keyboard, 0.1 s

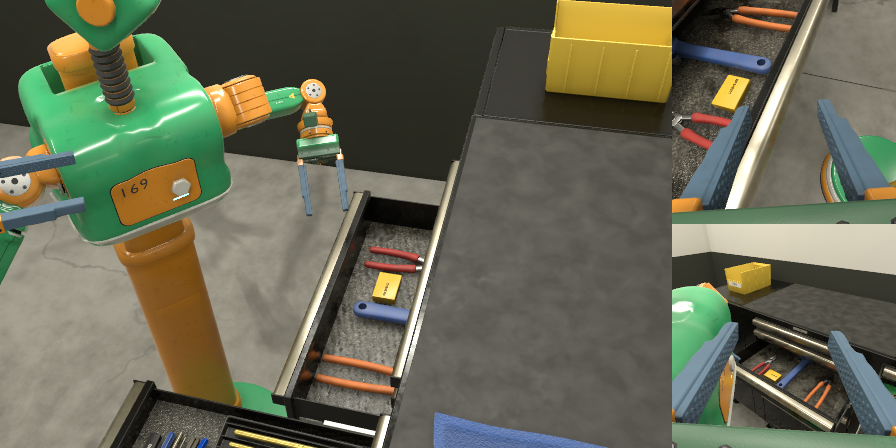R -390 619 757, 93 11 36, 35 11 -93, 80. L -87 986 1086, 10 58 -81, -99 2 -10, 58. Camera 1114, -5 69 72, 100 7 0

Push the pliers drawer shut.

L> a13 f11 w11 q2
